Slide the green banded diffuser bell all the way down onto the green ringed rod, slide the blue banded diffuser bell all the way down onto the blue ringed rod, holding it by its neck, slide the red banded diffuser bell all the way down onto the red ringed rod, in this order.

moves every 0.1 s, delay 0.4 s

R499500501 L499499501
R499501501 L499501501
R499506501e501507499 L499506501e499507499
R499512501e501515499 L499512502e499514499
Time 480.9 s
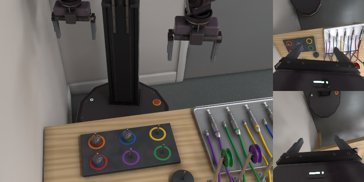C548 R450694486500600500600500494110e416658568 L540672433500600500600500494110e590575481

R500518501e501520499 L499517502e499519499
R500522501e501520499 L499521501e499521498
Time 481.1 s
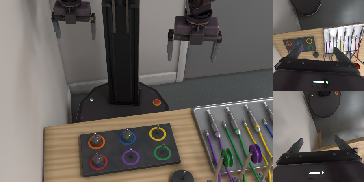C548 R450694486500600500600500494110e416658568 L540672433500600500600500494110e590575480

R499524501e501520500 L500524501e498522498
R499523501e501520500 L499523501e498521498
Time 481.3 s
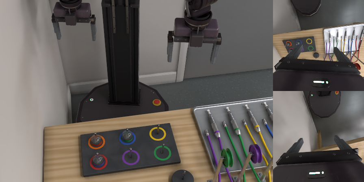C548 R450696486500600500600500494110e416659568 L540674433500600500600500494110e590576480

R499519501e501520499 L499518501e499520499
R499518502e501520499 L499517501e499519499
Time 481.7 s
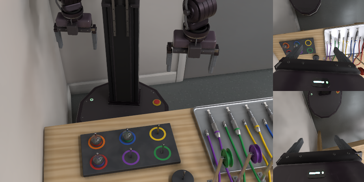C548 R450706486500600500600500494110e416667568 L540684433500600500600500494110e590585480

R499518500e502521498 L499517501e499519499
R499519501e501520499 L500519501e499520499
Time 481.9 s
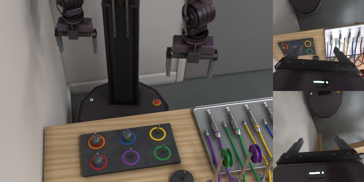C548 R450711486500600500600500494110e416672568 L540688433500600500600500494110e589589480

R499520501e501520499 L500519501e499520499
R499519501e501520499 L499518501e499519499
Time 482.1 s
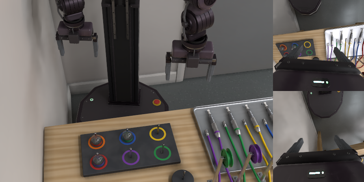C548 R451715486500600500600500494110e416676568 L540693433500600500600500494110e589594480

R500517501e502520499 L499517501e499519499
R500518501e501520499 L499517501e499519499
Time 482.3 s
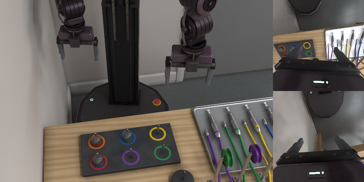C548 R450719486500600500600500494110e416681568 L540697433500600500600500494110e589598480

R499518501e501520499 L499518501e499519499
R499516501e502521498 L499515501e499518499
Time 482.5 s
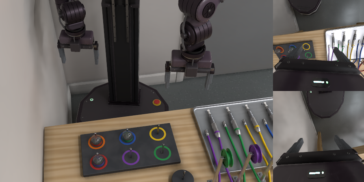C548 R450724486500600500600500494110e416685568 L540702433500600500600500494110e590603480

R500510501e502518498 L499510501e499514500
Re502509498
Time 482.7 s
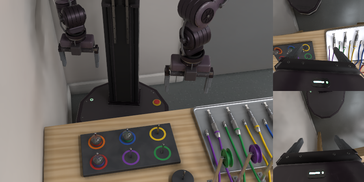C548 R450728486500600500600500494110e416689568 L540706433500600500600500494110e589607480

R499500501
hold
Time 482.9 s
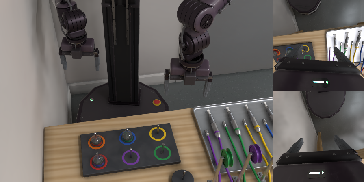C548 R450732486500600500600500494110e416693568 L540710433500600500600500494110e589611480

hold
hold
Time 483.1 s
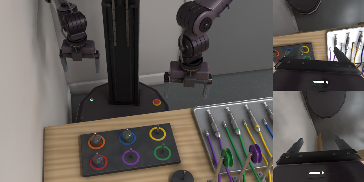C548 R451734486500600500600500494110e416698568 L540712433500600500600500494110e590614480

L494500498499500500460
L486499495497500500460
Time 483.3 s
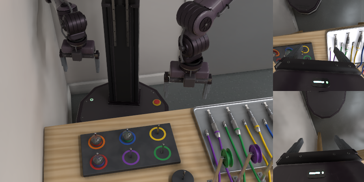C548 R450734486500600500600500494110e417698568 L540711433500600500600500494110e590614480

L478499491496500500460
L471499487495500500500
L463499484494500500460
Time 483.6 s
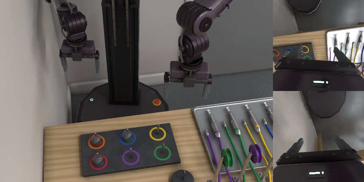C548 R450734486500600500600500494110e417698568 L540712433500600500600500494110e590615480

L458500482494500500460
L457499481494500501460e466498480
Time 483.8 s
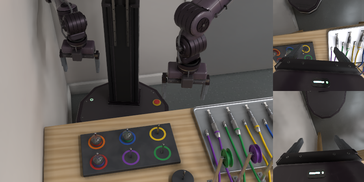C548 R450734486500600500600500494110e417698568 L537712432500600498600500494110e588615479

L456500481494500501472e466500482
L457501481494500500500e464504483
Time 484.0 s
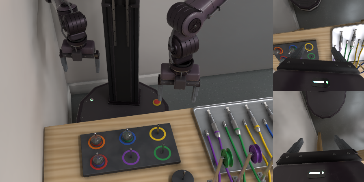C548 R450734486500600500600500494110e417698568 L529712428500600494600500494079e581615474

L458505482494500500500e464506485
L463509484494500501500
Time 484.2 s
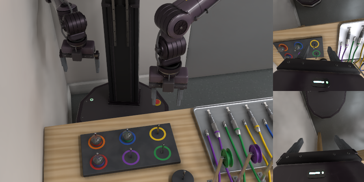C548 R450734486500600500600500494110e417698568 L522712425500600490600500494057e578615471

L471513487494500501500
L483515492495500500500
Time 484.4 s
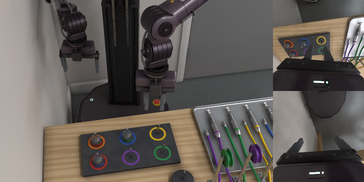C548 R450734486500600500600500494110e417698568 L512712420499599486600500494029e570615467

L493514497496500500500
L498510500e501514499
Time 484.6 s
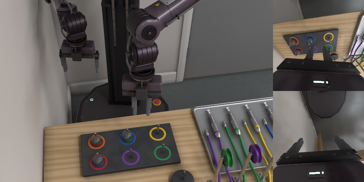C548 R450734486500600500600500494110e417698568 L503713416499598482600500494029e562616464

L500505501e501512499
Le501505500
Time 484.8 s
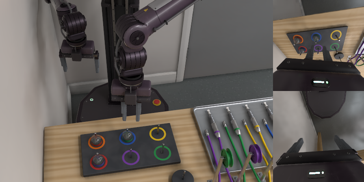C548 R450734486500600500600500494110e416698568 L496716412499597478600500495029e556619462

hold
hold
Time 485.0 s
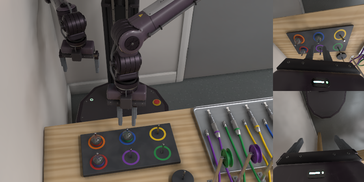C548 R450734486500600500600500494110e417698568 L494720411499597475600500495029e554623461

hold
hold
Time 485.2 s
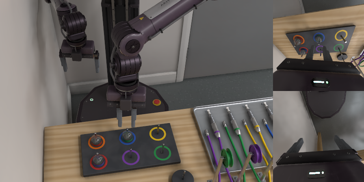C548 R450734486500600500600500494110e417698568 L494721411499597475600500495029e555624461

hold
L501499502
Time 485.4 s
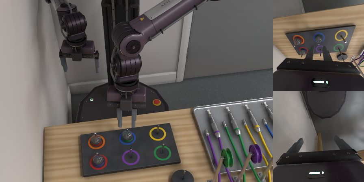C548 R450734486500600500600500494110e417698568 L494721411499597474600500495029e555624461

hold
hold
L500499501
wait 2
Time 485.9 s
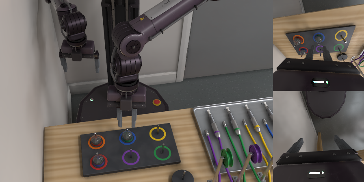C548 R450734486500600500600500494110e417698568 L494721411499597475600500495029e555624461

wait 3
L500509501
L500518501
L500519501
L500514501500500500478
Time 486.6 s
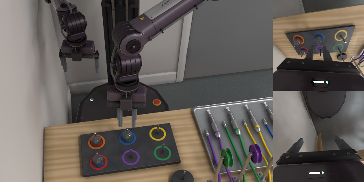C548 R450734486500600500600500494110e417698568 L494721412499597474600500495029e555624461

L500507500
L500502501
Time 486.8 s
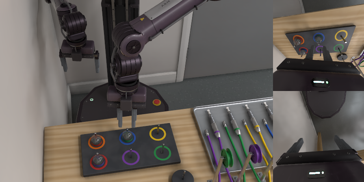C548 R450734486500600500600500494110e417698568 L494724412499597475600500495029e554626461

hold
hold
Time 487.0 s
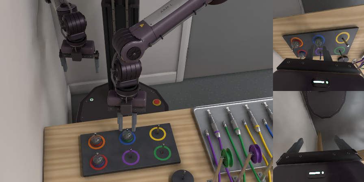C548 R450734486500600500600500494110e417698568 L494727412499597475600500495029e554627460

hold
hold
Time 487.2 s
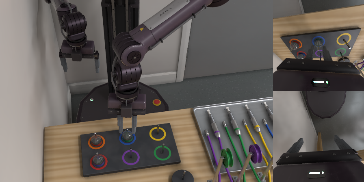C548 R450734486500600500600500494110e417698568 L494729411499597475600500495029e553629460

hold
L500500501499500500497
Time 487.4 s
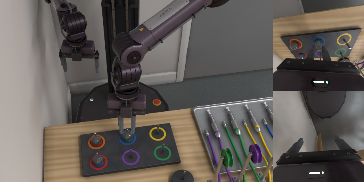C548 R450734486500600500600500494110e417698568 L494729411499597475600500495016e553629460

hold
hold
L500495501
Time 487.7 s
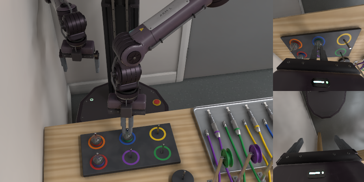C548 R450734486500600500600500494110e417698568 L494729411499597475600500495009e553629460

L500490501
L500482501
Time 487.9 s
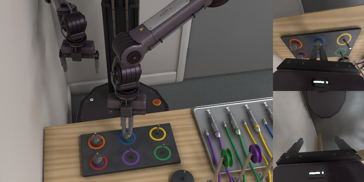C548 R450734486500600500600500494110e417698568 L494729411499596474600500495009e553629460

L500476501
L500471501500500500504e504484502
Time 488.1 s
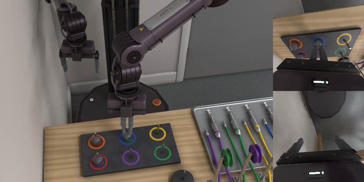C548 R450734486500600500600500494110e417698568 L494729411499597474600500495009e553629460

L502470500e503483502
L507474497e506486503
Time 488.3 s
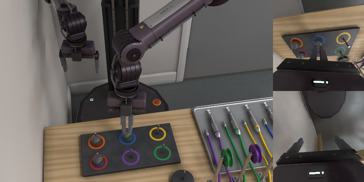C548 R450734486500600500600500494110e417698568 L494726411499597474600500495009e554628460

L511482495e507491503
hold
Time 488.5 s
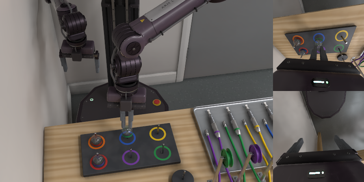C548 R450734486500600500600500494110e417698568 L494719411499596474600500495006e556623461

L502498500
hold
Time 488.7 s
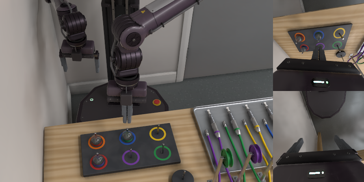C548 R450734486500600500600500494110e417698568 L494714411499596474600500495002e556621461

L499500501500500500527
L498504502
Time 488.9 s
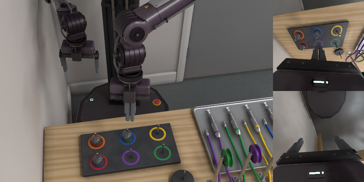C548 R450734486500600500600500494110e417698568 L497711410499596474600500495003e558619462

L497510503
L496517504
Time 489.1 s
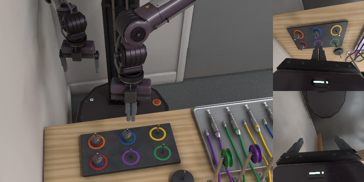C548 R450734486500600500600500494110e417698568 L497711410499597474600500495003e558619462

L495520504
L495517504
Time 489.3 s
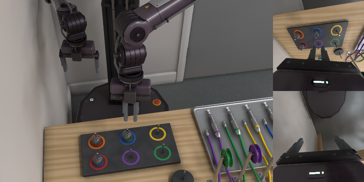C548 R450734486500600500600500494110e417698568 L497711410499597474600500495024e558619462

L495512503
L498507502
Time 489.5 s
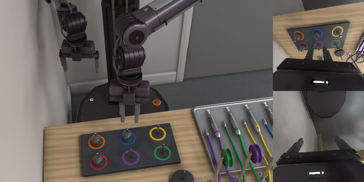C548 R450734486500600500600500494110e417698568 L496715410499597474600500495030e557621462

L500502501
hold
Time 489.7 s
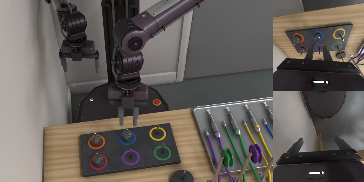C548 R450734486500600500600500494110e417698568 L495719411499597474600500495030e556623461

hold
L500508501
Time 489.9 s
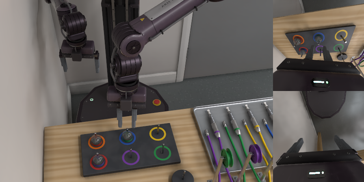C548 R450734486500600500600500494110e417698568 L494722411499597474600500495030e555625461

L500516501
L501517501
L501512501500501500477e496504500
